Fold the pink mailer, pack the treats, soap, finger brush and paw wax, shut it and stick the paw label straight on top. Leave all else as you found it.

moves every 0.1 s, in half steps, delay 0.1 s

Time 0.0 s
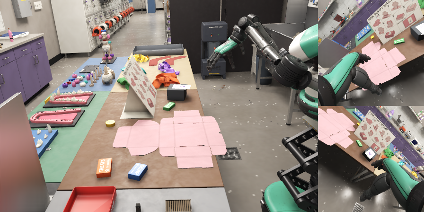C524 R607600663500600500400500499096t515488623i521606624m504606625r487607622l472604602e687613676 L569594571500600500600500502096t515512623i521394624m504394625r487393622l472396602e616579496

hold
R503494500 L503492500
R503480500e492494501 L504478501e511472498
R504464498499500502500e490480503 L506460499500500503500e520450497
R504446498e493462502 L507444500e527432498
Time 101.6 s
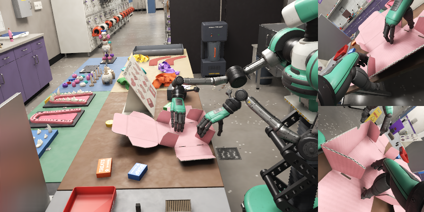C524 R515666566486599499507501400092t514494625i520602625m504600625r487602622l472600604e597619606 L547655521487599499599513508070t515496625i521411625m504411625r488410622l472409609e637649474

L499496517500500490500t500496500i500499500m500505500r500505500l500507501e470490500
L498496516502500491500t500496500i500498500m500505500r500505500e473490502
L496500512t500496500m500505500r500505500l500505500e482494501
L495502506500500497500t500496500m500505500r500505500l500504500
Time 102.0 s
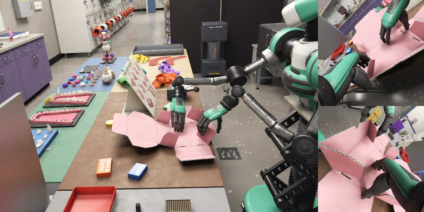C524 R515666566486599499507501400092t514494625i520602625m504600625r487602622l472600604e597619606 L547654524492600500599508507062t515491625i521412625m504417625r488416622l473417610e631647475

L496502505t500496500m500505500r500505500l500503500
L496502505t500496500m500505500r500505500l500504500
L495502506501500498500t500496500m500505500r500505500l500504500e494496498
Lt500496500m500505500r500505500e489494492
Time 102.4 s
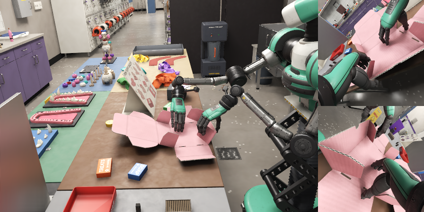C524 R515667566486599499507501400092t514494624i520602625m504600625r487602622l472600604e597619606 L547654525493600499599507508055t515487625i521411625m504423625r488422622l472421609e630647475

L495502504t500496500m500505500r500505500l500504500e487492488
L495504504t500496500m500505500r500505500l500504500e487492488
L494502505t500496500m500505500r500506500l500504500
L495502504t500501500m500505500r500506500l500504500
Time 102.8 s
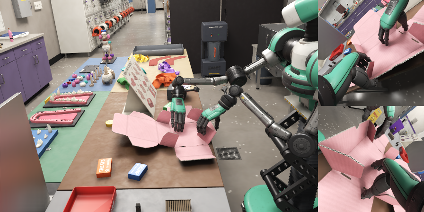C524 R515667566486599499507501400092t514494624i520602625m504600625r487602622l472600604e597619606 L546654526494600500599506508048t515483625i521411625m504429625r488427622l472426609e627645473

L496502505t500492499i500505500m500502499r500497500l500497500
L495502504t502475494i500514500m500505498
L495502506500500497500t504459486i500522498m500509496
L494502505t504463485i500521498m501511496
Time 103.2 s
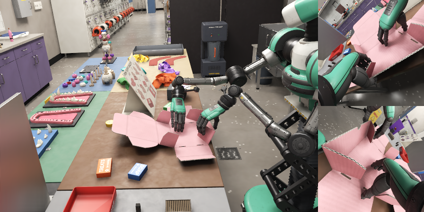C524 R515667566486599499507501400092t514494624i520602625m504600625r487602622l472600604e597619606 L546655527494600500600506508038t515477624i521417625m504431625r488428622l472425610e627645473

L494500505t503476490i500517496m501516495r500501500l500501500
L494498505t502485494i499511497m501518494r500507500l500507500
Lt502486494m500518493r500508500
Lt503481491i500513496m501522492r500510500l500510500
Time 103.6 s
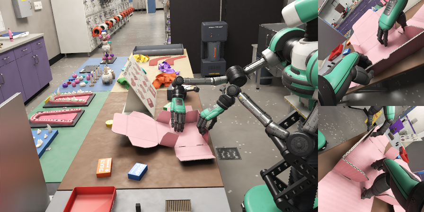C524 R515666566486599499507500400092t514493624i520601625m504600625r487602622l472600604e597619606 L545655527495600499600505508003t516455618i520435623m504438624r488430622l472428610e626645474

L498502503t504479490r500508500l500508500
L498504503i500512496m500522491
Lt502476488m495522489r500504500l500504500
Lt502475487i499511496
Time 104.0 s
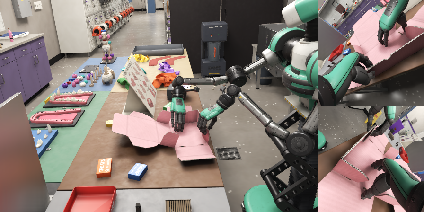C524 R515667566486599499507500400092t514493624i520601625m504600625r487602622l472600604e597619606 L545655528494600499600506508003t516457620i521438623m506441626r488439622l472437610e625645474

Li500512496m500522489r500502500l500502500
hold
Lt504474487m500523488r500501500
hold
hold
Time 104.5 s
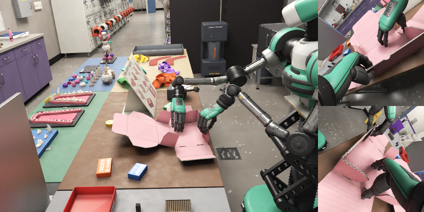C524 R515667566486599499507500400092t514493624i520601625m504600625r487602622l472600604e597619606 L545655528494600499600506508003t516457621i521438623m505441626r488441622l472439610e625645475

L500510500
L500514500
hold
hold
R506486502t502506501i501497501m501498500r500492500l500495502
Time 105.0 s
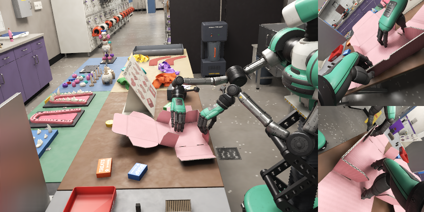C524 R515667566485599499507500400092t513493624i520601625m503601625r487602622l472600604e597619606 L545655528494600500600506507003t515457621i521438623m503441626r488441622l472439610e626645475

R513460502503500500500t502520502i500490502m501494500 Lt505475487i499513495m503523487
R512436507502500507500t502537500i500481502m500489500r500494500
R511434508500500513500t502546494i499476501m500487500r500498500
R506440512498500519500t500487498i500507498m500499500r500498500l499497501
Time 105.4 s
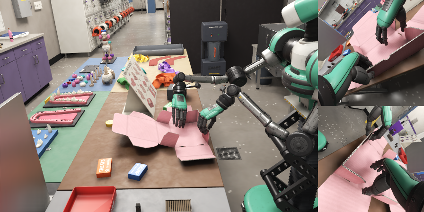C524 R517660567484599500507502400067t515511626i521592627m504595625r487595622l473593608e599620609 L544655528494600500600506507003t515457621i520438623m503441626r488441622l472439610e625645475

R500448513497500520500t499477499i501510498m500497500r500492500l499492501
R498456513496500522500t499477501i501506498m500494500r500488500l499488501
R495462514496500522500t500502499i501494499m500488500r500488500 Lt505476488m503524486
R493468512497500523500t500509499i500491499m500488500r500488500l500491499
